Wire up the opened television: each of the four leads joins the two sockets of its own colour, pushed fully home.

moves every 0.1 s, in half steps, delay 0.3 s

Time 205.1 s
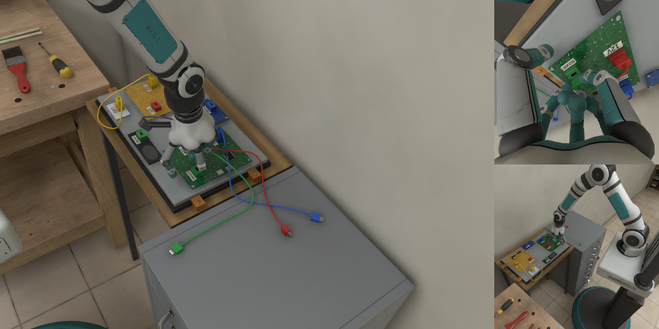C547 R484693428512599508582486555055t500434647i515498647m491485607r514481584l485499647e434545385

hold
hold
R499498497
hold
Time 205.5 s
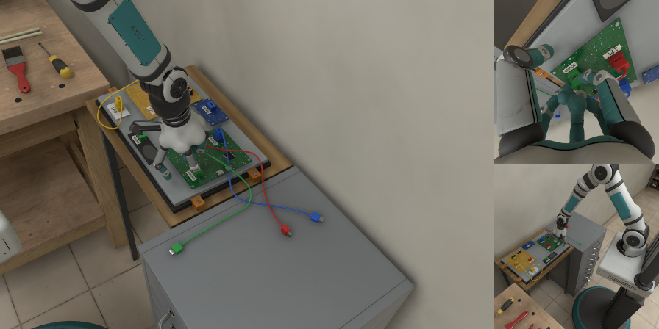C547 R481694427518598511582479553055t500434647i515498647m491485607r514481584l485499647e433544384

hold
hold
hold
hold
R500498496
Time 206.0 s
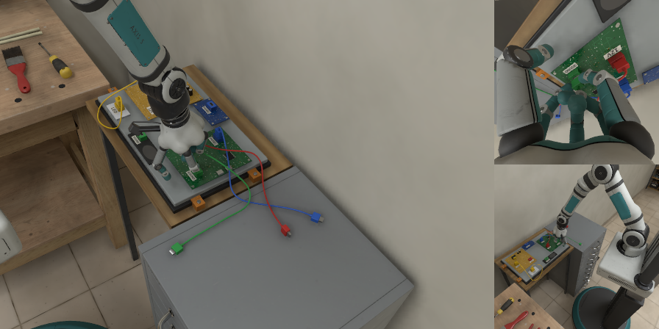C547 R481694427518598511582479553055t500434647i515498647m491485607r514481584l485499647e433544384

hold
hold
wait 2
R501498498498502499500
R503498499496506500500
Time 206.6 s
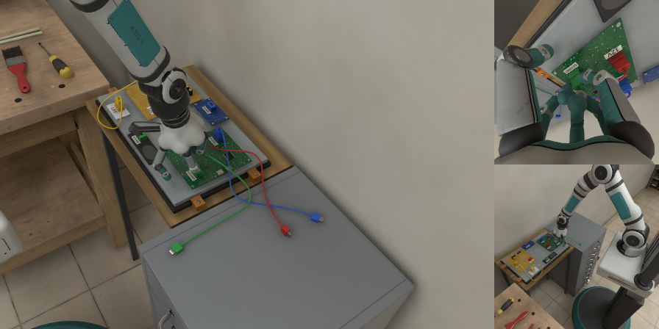C547 R482694426518598511582479553055t500434647i515498647m491485607r514481584l485499647e433544384

R504500498495506501500
R504502498497504501500
R504504498
R504504498
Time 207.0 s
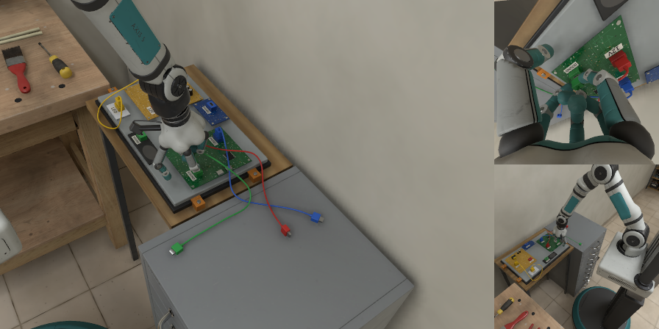C547 R482694426518598508584481551055t500434647i515498647m491485607r514481584l485499647e433545385

R504504498
R502504497
R499504497
R499504497
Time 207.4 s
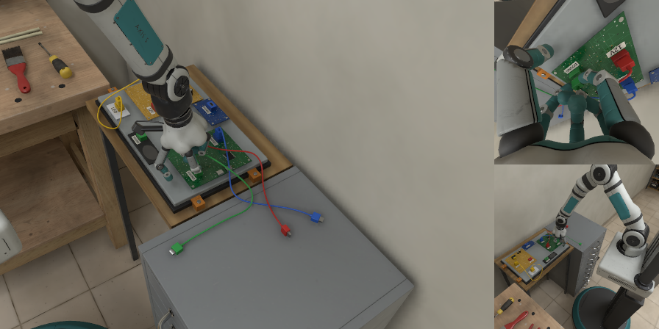C547 R483695426518598508584481550055t500434647i515498647m491485607r514481584l485499647e434546386

R501504498
hold
hold
hold
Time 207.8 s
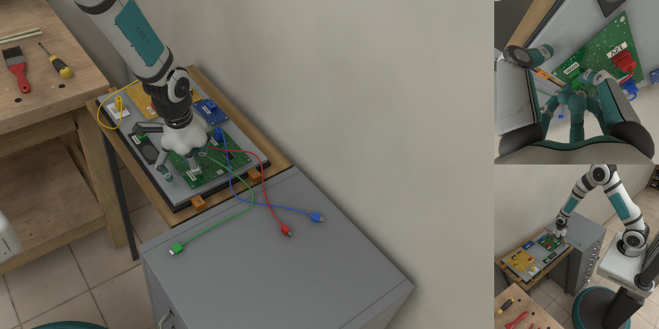C547 R483696426518598508584481550055t500434647i515498647m491485607r514481584l485500647e434546386

hold
R499502497497500501500
R500504496492502509500
R501504498487502518500
R501504498484502523500
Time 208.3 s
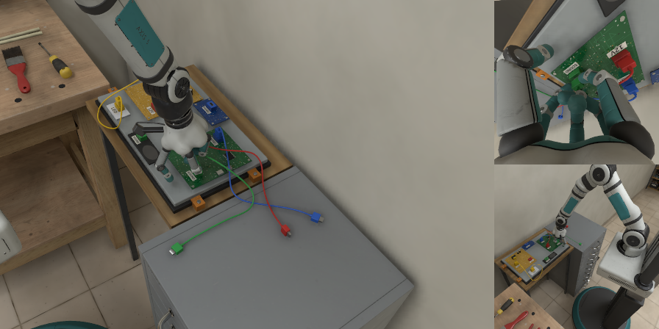C547 R483696426518598507584481550055t500434647i515498647m491485607r514481584l485500646e434546386

R499506497482500524500
R498504496488500516500
R498504496
hold
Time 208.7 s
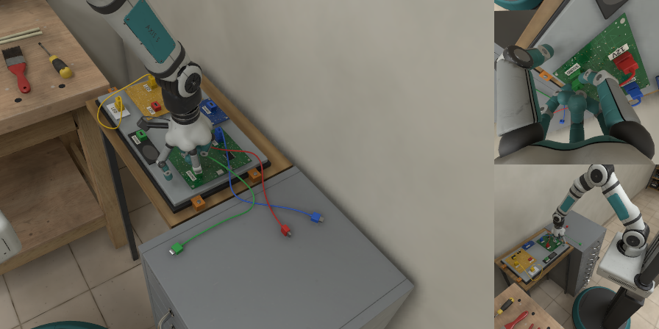C547 R483696426505600498586497550055t500434647i515498647m491485607r514481584l485500646e437551388

hold
hold
hold
Rm499502507
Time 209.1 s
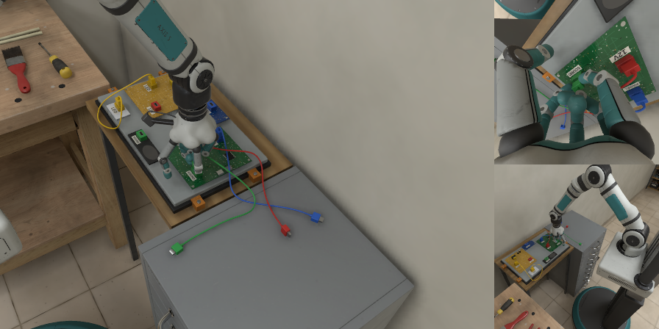C547 R483696426501600494586502550055t500434647i515499647m491485607r514481584l485500646e438551389

Rm501504510
Rm501504510
Rm502504509
R499504495499500502500m502503508
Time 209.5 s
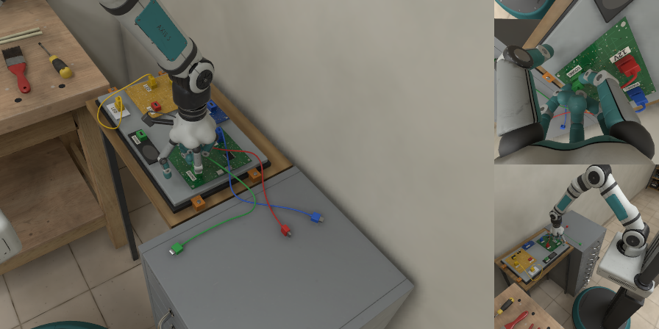C547 R483696426500600494586502550055t500434647i515499647m491485611r514482586l485500646e438551389

Rm502503508
Rm503503508
hold
hold
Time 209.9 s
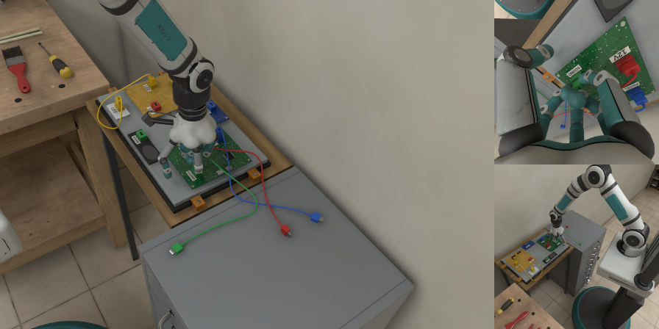C547 R483696426500600494586503550052t500434647i516499647m491488620r513482591l485501646e438551389

R497508494
R497512494
R499514495
R499516495
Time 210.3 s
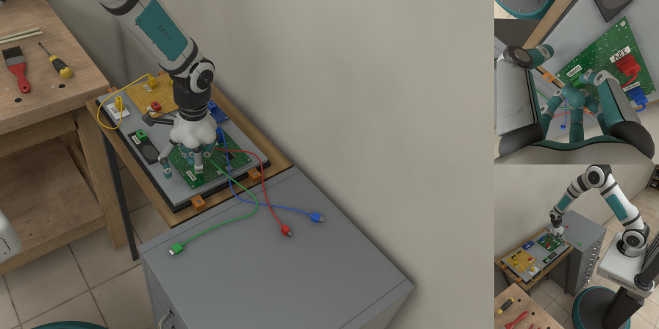C547 R483696426500600494586503550052t500434647i516499647m492489623r513483592l485501646e438551389

R499518493
R499518495
R499520495
R499522495
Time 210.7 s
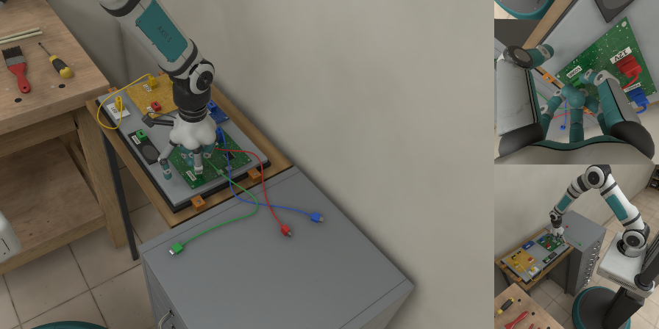C547 R483697426500600494586503550052t500434647i516499647m492488623r513483592l486501645e439552389

R499522495
R499524495m503505509
hold
R497518494
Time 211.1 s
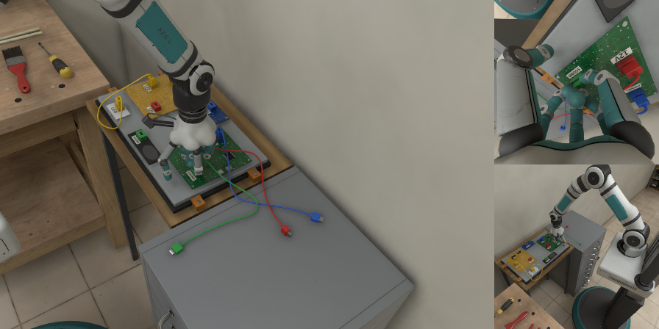C547 R483698426500600495586502550052t500434647i516499647m492488623r513483592l486501645e439553389

Rm507508511
Rm511512514
Rm512511514
hold
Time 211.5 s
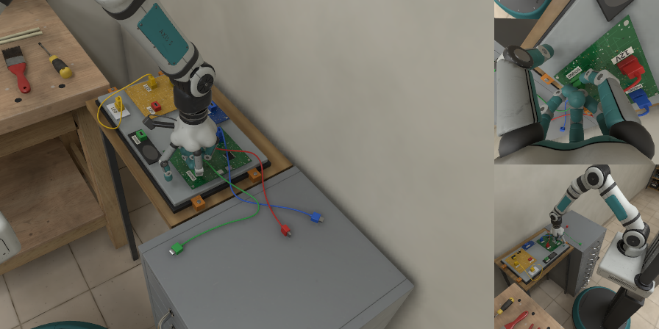C547 R483698426500600495586502550052t500434647i516498647m491489625r513483593l486501645e439553389

Rm506506507
Rm509510511
Rm512512514
R495518493m512511514
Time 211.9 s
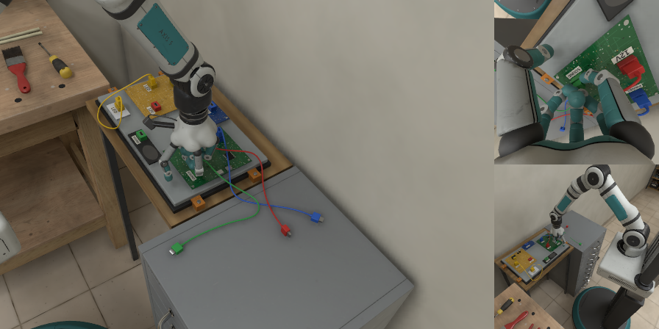C547 R483698426500600495586502550051t500434647i517498647m491489626r513483593l486501645e439553389

R494518490500500500500m513511514
R494512490m514510514
R495506493
R495500493
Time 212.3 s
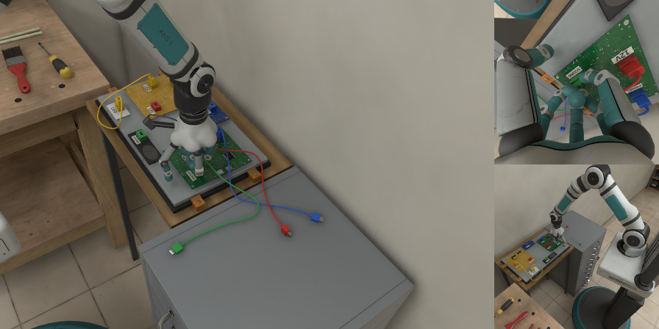C547 R483698426501600496586502550051t500434647i517499647m492490627r513483593l487501645e439553389

R495496493
Rm502504502
Rm502505503l512499494
Rm502507503
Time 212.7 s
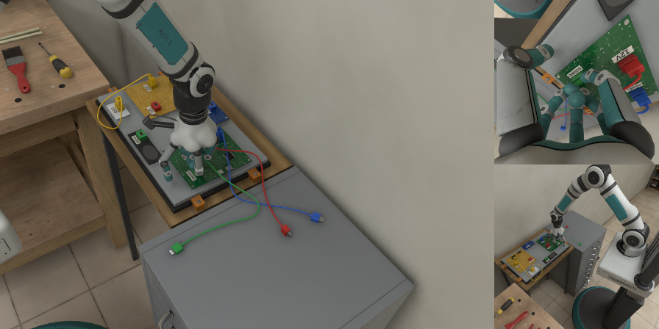C547 R483697426500600496587502550049t500434647i519499648m495491631r513483593l488501645e439552388

Rm502504503
Rm501502503
Ri481498491m501501503
Ri503499500m497496491l494497499
Ri505499500m495492487l491497500
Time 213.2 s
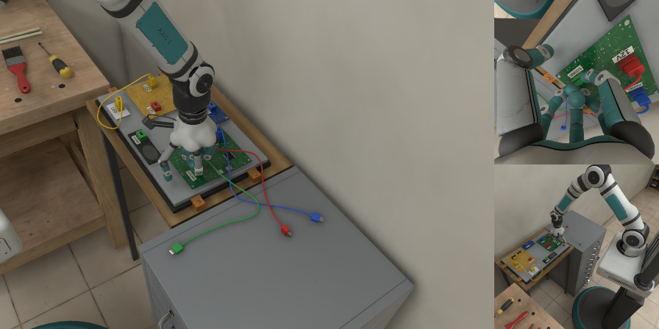C547 R483697426501600495587502550049t500434647i519500648m494492629r513483593l488501645e439552388

Ri506499500m495492487l491497500
Rm496494488l491498500
Ri500497500m497496490l495496501
Ri498496499m497496490l499496501
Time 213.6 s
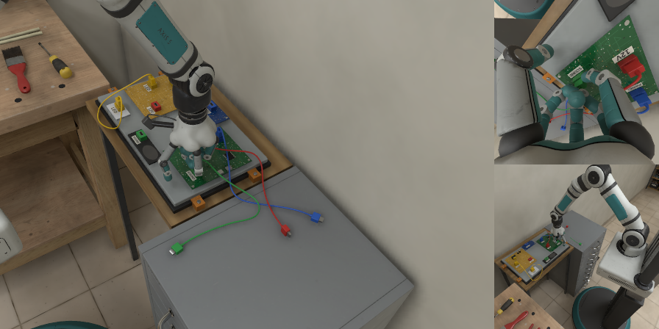C547 R483697425500600495587502550053t500434647i521499648m491487621r513483592l482499645e439552388

Ri498496499m497497490
Rm497497490l502498501
Ri499498500m497497490
Ri500499500m497497490
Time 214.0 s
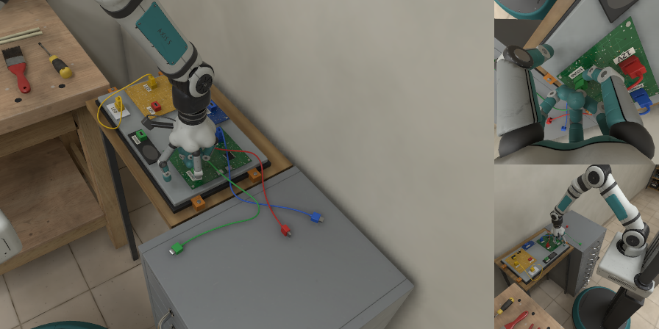C547 R483697425500600495586502550055t500434647i522496648m490485616r513482590l477495646e439552388

Rm497497490
Rm497497489
hold
R499494497m497497489
R500480496
R499464493m497498489
R500448488
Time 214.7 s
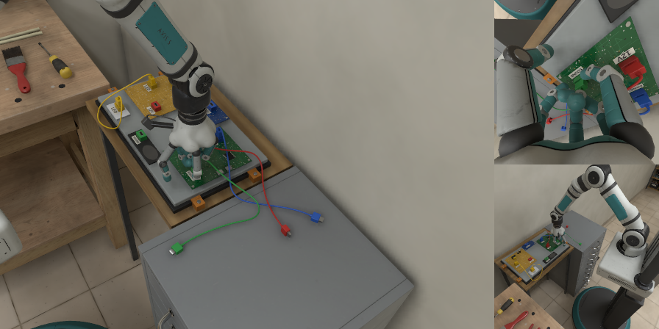C547 R483697425500600495586502550055t500434647i522494647m490485612r513481587l478494646e438551388

R504436481m497498489
R507428463495500504500m497497489
R515426442492500509500m496497488
R523448419487502518500
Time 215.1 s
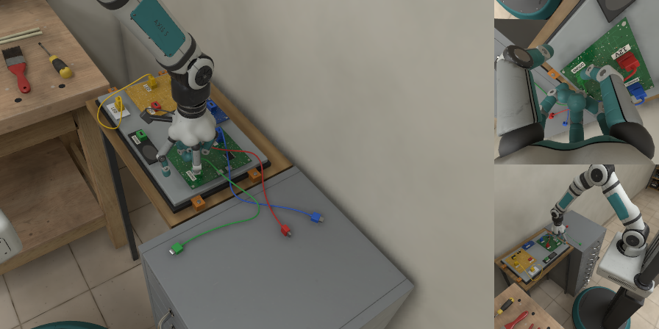C547 R483689424500600495586502550055t500434647i522494647m491485610r514482586l478494646e434545383

R528478403482506527500
R523516403477504536500
R516548412477500540500
R505572427478498543500
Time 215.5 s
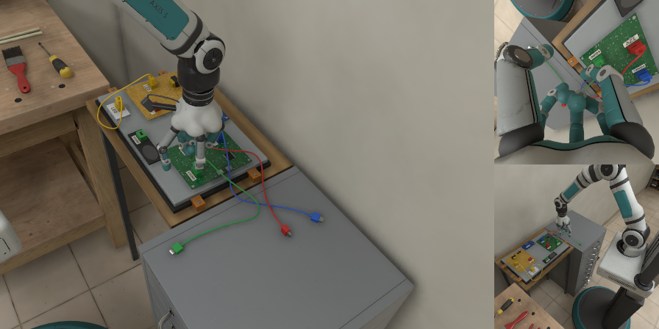C547 R486676409491599488586514549055t500434647i522494647m491485610r514482586l478494646e436541375

R498582443481498542500
R492578458486498536500
R492566470491498527500
R491548479496498516500
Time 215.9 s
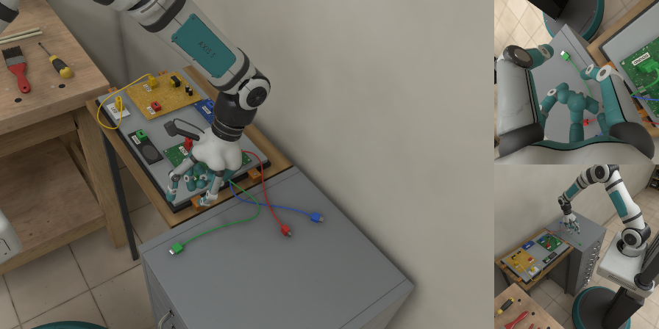C547 R488687392461588473577547544055t500434647i522494647m491485610r514482586l478494646e454559377

R493534484496500507500
R496518491499500502500
hold
hold
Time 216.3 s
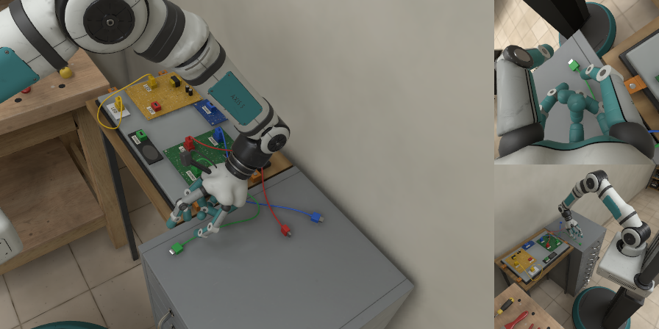C547 R486700386447578467566563541055t500434647i522494647m491485610r514482586l478494646e461573378

hold
hold
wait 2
R497498501
hold
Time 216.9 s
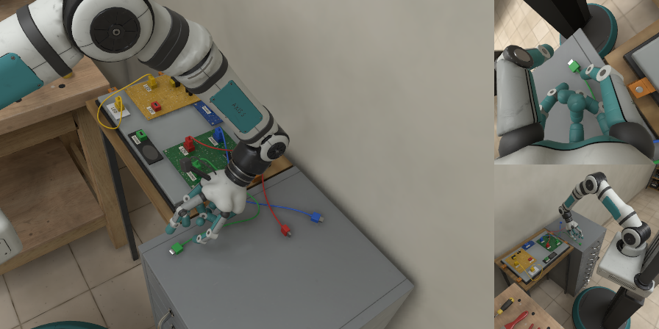C547 R486701385446578467566563541055t500434647i522494647m491485610r514482586l478494646e462573378

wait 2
R492504498500496500500
R485512498500490500500
R480518498500480500500
R478522494501472503500
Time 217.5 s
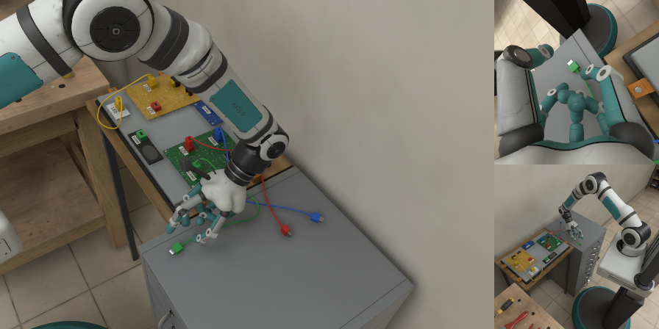C547 R485702385447578467566563542055t500434647i522494647m491485610r514482586l478494646e462573378

R476526489501474503500
R477528487502482501500
R484522488500490500500
R488516489
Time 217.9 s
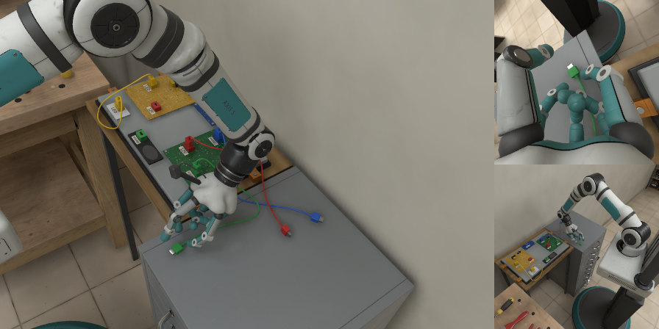C547 R481707384452577458556564552055t500434647i522494647m491485610r514482586l478494646e460575382

R495508493
R498502496
Rl500499500
Ri499499499l501499501
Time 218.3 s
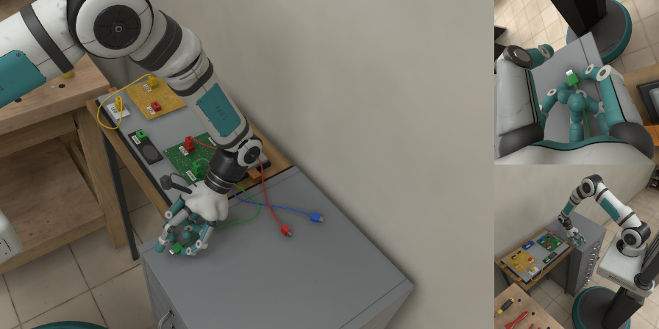C547 R479711382454577456554564555055t500434647i522494647m491485610r514482586l478494646e460576383

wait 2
Ri491503500l500501500
Ri489504498l509504499
Ri488504497l511505497
Ri486506493l511506497
Ri485505491l513507494
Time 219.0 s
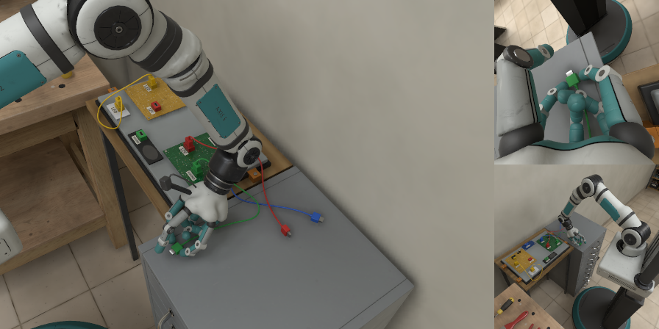C547 R479711382454577456554564555055t500434647i515494647m491485610r514482586l480493647e460576383

Ri484505491l513507494
Ri486503492
Ri487502493
Ri487501493l514507493
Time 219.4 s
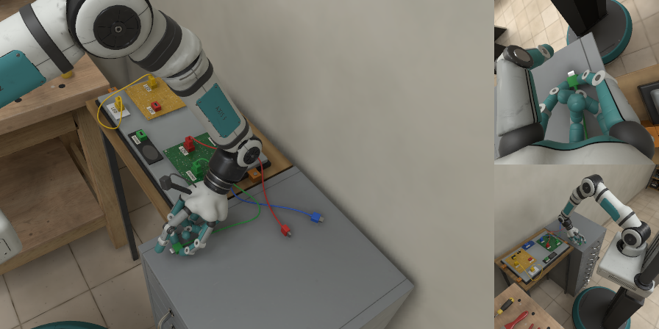C547 R479711382454577456554564555055t500434647i512498645m491485610r514482586l482494649e460576383

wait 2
R499486502503500499500
R497468505
R494444510505502496500
R492426514507502492500
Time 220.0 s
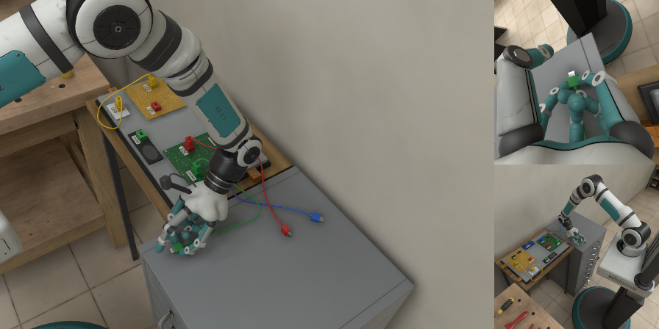C547 R479710382454577456554564555055t500434647i512499645m491485610r514482586l481495649e460575383

R491408520508504491500
R490400526509504489500
R486400540511504485500
R482410556512506486500
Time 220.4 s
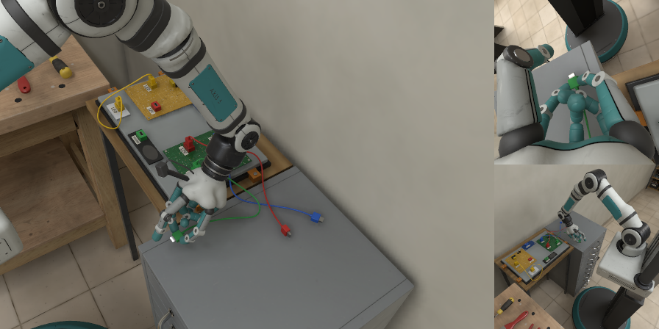C547 R478697385457581459557559557055t500434647i511499645m491485610r514482586l481499649e453561380

R476430574512506486500
R474450586513506485500
R472468597514506483500
R470480601514506483500
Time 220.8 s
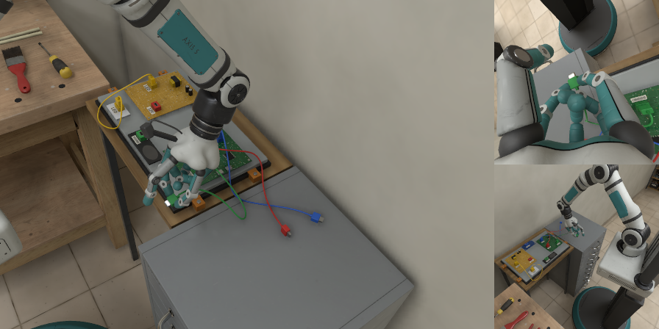C547 R475677396465588468565548559055t500434647i511499645m491485610r514482586l481499649e439545378

R470488601514506483500
R470490601514506483500
R470492601514506483500
R470496601516506484500
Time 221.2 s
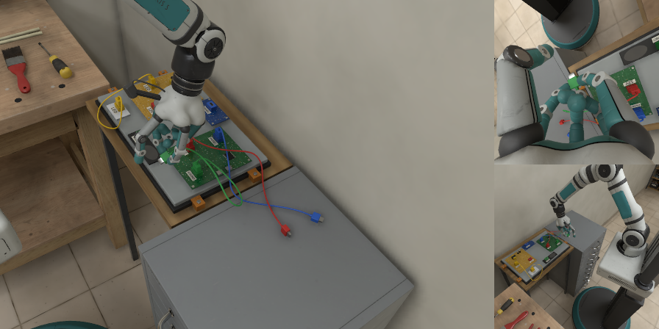C547 R469671418476594478573533560055t500434647i511499645m491485610r514482586l481499649e429541382

R468510597515504486500
R468528592513504485500
R470552577512504486500
R472568558511504488500
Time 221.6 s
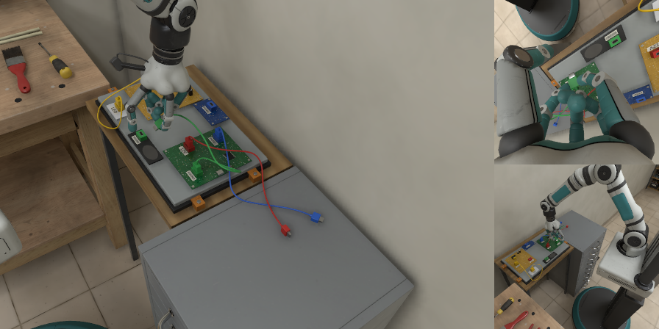C547 R463671441487599489579517559055t500434647i511499645m491485610r514482586l481499649e423541389

R479570536510504490500
R485562519508502493500
R491548508505502496500
R494534503
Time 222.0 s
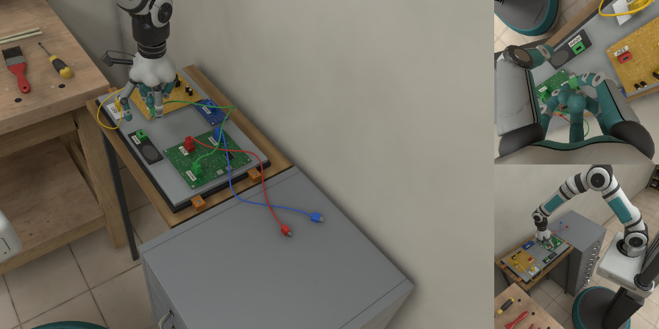C547 R456683457497600497582504558055t500434647i511499645m491485610r514482586l481499649e421548398

R497518501
R498504499
hold
hold
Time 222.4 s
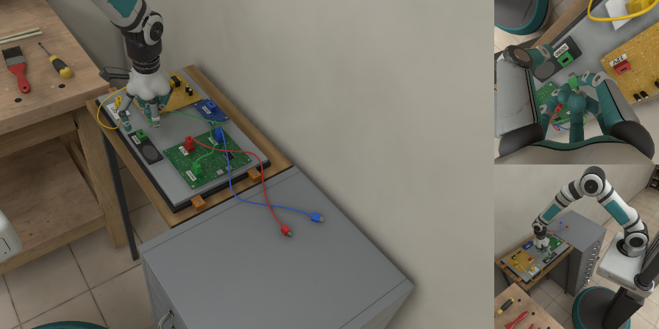C547 R454693460500600499582501557055t500434647i511499645m491485610r514481586l481499649e422553402

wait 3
R500498496
hold
R502498497
hold
hold
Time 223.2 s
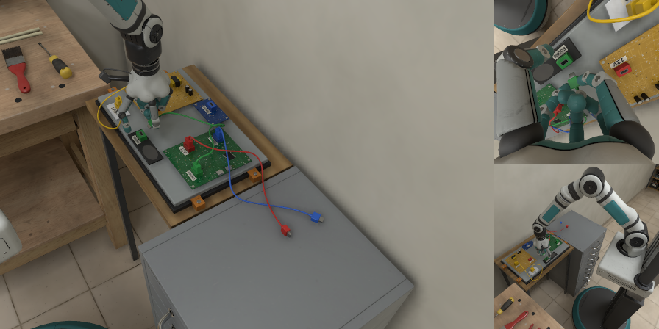C547 R454693460500600500582500557055t500434647i511499645m490485610r514481586l481499649e422553402

R496502495499500495500
R493506496495500488500
R489508499493500480500
R489510499491500476500
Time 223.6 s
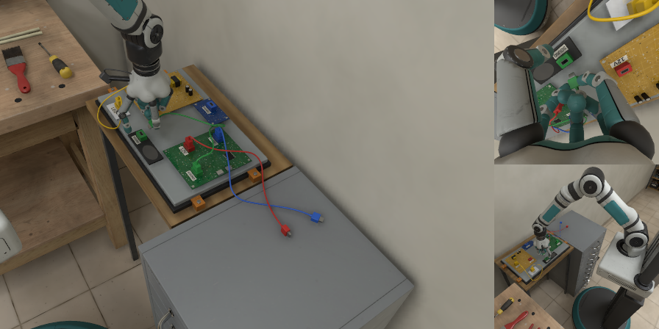C547 R455693460500600500583500557055t500434647i511499645m490485610r514481586l481499649e422553403

R488510498493500480500
R487506495496500486500
R487500490497500494500
R486496488
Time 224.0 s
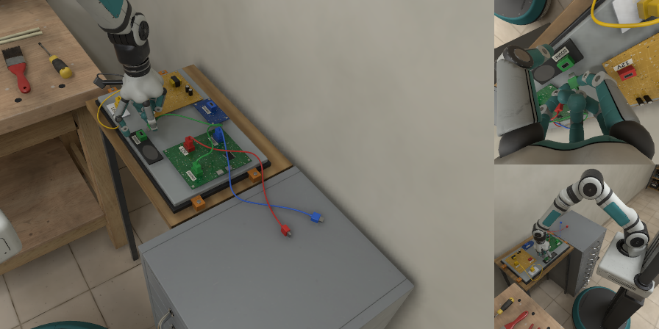C547 R453696460514599494582492557055t500434647i511499645m490485610r514481586l481499649e417554406

R486494488
R486494488
R485498487
R488500489
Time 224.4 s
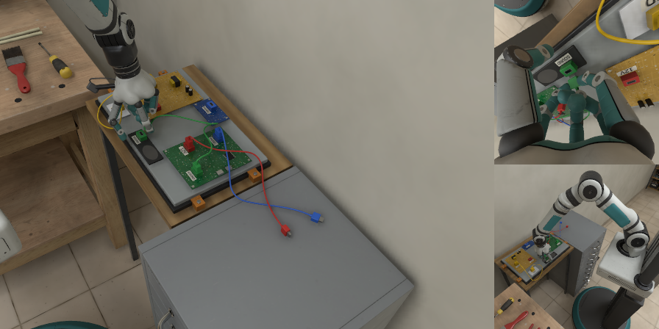C547 R450696458519598492581489557055t500434647i511500645m490485610r514481586l481499649e415553406

hold
R499498495
R501494498
R503490499
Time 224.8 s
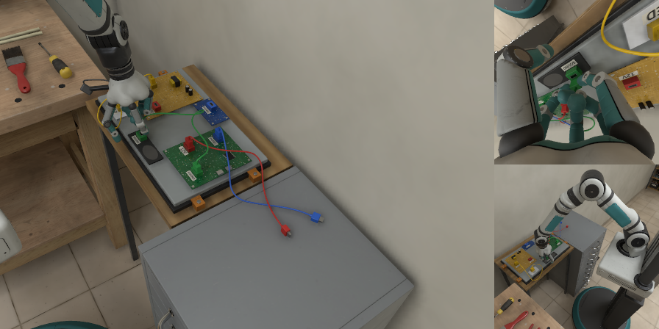C547 R448696456519598492581489557055t500434647i511500645m490485610r514481586l480500648e414552406

R499484497504500498500
R494482494507500495500
R486488492511500493500
R483496490514498492500
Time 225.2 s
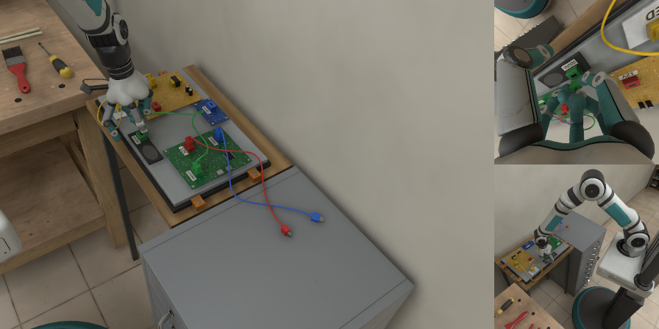C547 R448695457519598492581489557055t500434647i511499645m490485610r514481586l480500648e413550405

R485500489511498493500i488501493
R489502491506500497500
R494500494
hold
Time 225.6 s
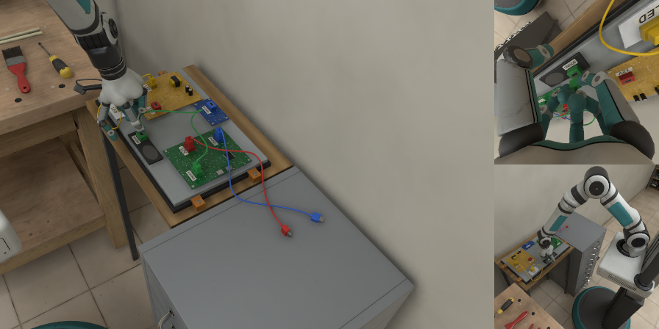C547 R445693455524597500580480556055t500434647i511499645m490485610r514481586l480500649e410547402

hold
hold
hold
hold
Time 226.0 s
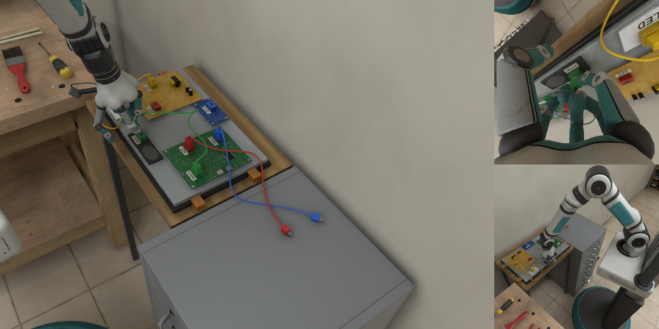C547 R444694455525597502580478556055t500434647i511499645m490485610r514481586l480500649e410547402

R503498499500504500500
R504500500500506500500
R506502501
R507502499501502498500
R505502499
R502504497
